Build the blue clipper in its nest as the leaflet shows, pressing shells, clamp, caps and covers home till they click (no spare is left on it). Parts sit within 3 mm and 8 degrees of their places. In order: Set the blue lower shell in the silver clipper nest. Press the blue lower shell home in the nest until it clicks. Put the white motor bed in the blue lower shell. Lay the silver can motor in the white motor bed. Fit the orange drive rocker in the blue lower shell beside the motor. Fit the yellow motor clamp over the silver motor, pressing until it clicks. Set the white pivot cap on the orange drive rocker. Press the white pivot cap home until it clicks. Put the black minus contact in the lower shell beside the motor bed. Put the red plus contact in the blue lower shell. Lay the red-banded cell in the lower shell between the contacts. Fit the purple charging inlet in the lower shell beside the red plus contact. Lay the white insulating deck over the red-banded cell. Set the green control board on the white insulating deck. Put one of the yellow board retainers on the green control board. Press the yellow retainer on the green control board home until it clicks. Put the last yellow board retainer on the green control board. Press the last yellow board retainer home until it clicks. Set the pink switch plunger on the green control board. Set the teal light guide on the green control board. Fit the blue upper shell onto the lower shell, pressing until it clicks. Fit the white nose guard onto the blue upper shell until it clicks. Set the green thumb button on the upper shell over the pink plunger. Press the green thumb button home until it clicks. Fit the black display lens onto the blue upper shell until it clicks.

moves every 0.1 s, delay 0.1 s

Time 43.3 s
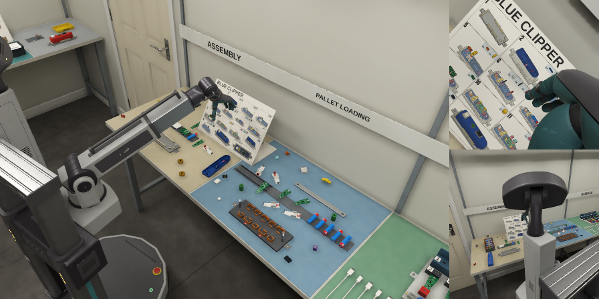C540 R497754619500600500559500580093t515490622i521603619m504605623r487605619l472601598e463712584

hold
R501499501
R501494501e500493500
R500487500e500487499
R500482500e500482500
R500478500e500477500
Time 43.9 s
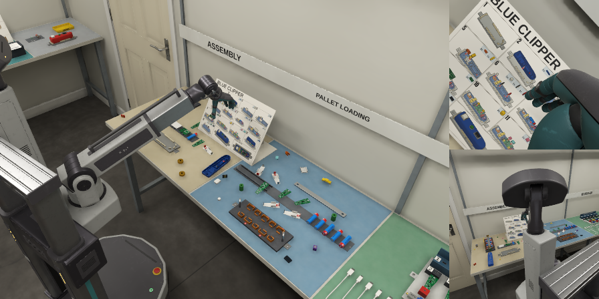C540 R497750619500600500559500580093t515490622i521603619m504605623r487605619l472601598e463707584

R501472501e501472500
R501470501e501471500
R500477501e500477500
R500481500e500480500
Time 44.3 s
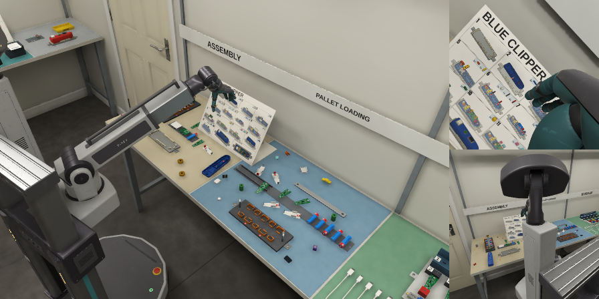C540 R497738619500600500559500580093t515490622i521603619m504605623r487605619l472601598e463696584

R501479500e500478500
R501477500e501477499
R500477501e500476500
R500477501e500477500
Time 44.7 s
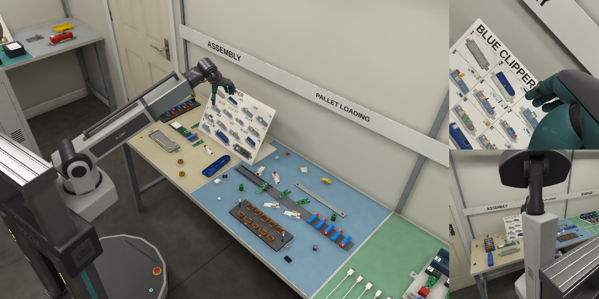C540 R497729619500600500559500580093t515490622i521603619m504605623r487605619l472601598e463687584

R501477501e500476500
R501477500e500477500
R500481500e500481500
R500481500e500480500
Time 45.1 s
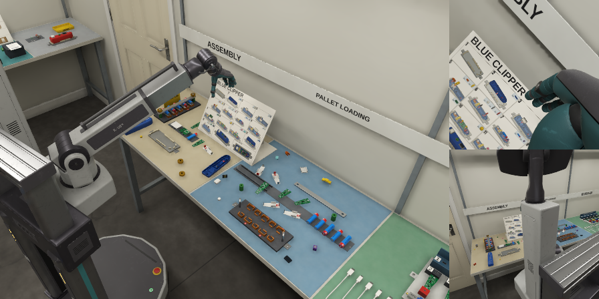C540 R497720619500600500559500580093t515490622i521603619m504605623r487605619l472601598e463677584

R501481501e500480500
R501484501e501483500
R501490501
hold
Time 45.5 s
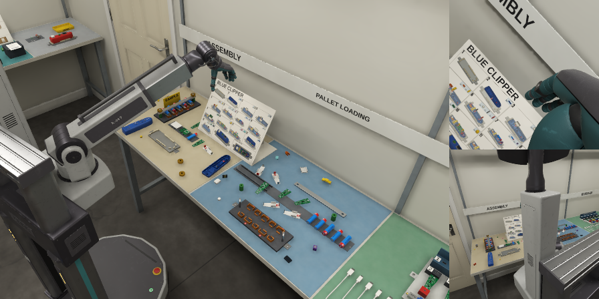C540 R497712619500600500559500580093t515490622i521603619m504605623r487605619l472601598e463670584

hold
hold
hold
R500500500
hold
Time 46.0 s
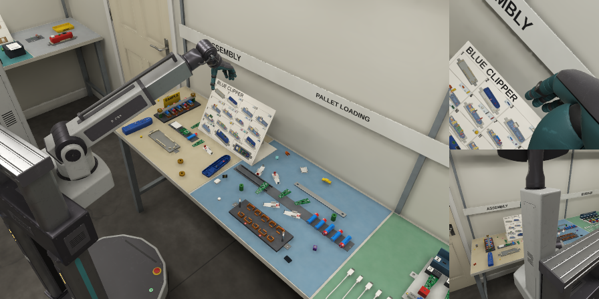C540 R497712619500600500559500580093t515490622i521603619m504605623r487605619l472601598e463670584

Ri501500500r500490503l500497501
Ri502500500m501500500r500466500l501481506
Rm502500500r502438482l505453501
Rm502500500r503441465l509439479
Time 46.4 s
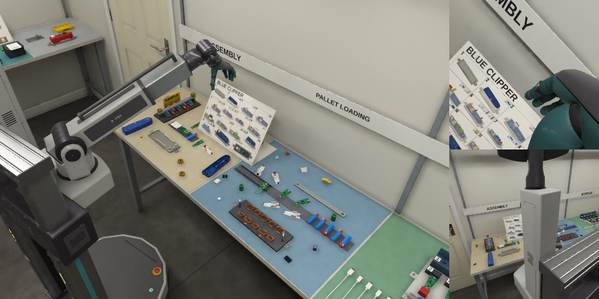C540 R497712619500600500559500580093t515490622i523603619m504605623r487584623l472590603e463670584

Ri501500500r504461459l509452470
Rl506476472
Rl503493486
Rr500499496
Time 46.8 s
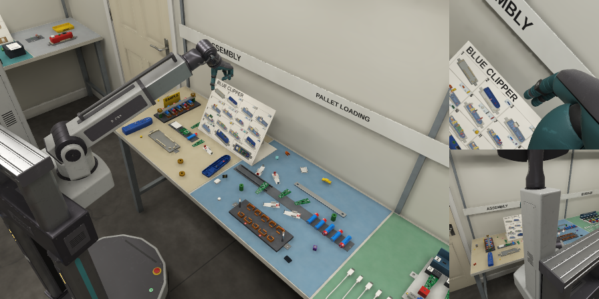C540 R497712619500600500559500580093t515490622i524603619m506605623r491532581l480534575e463670584

Rr500499498l502499497 B501495500
B502484500
B504470500
B507457500
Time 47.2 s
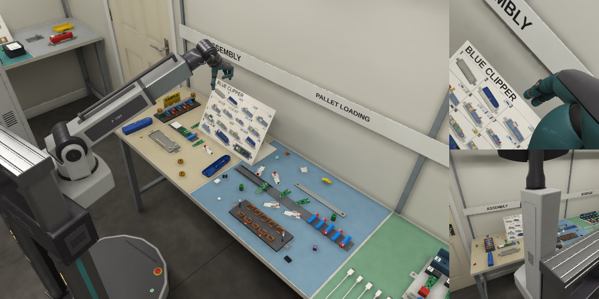C540 R500712618500600500559500580093t515490622i524603619m506605623r491531579l481532571e469670581

B508447499
B509441499
B509440500
B509443500
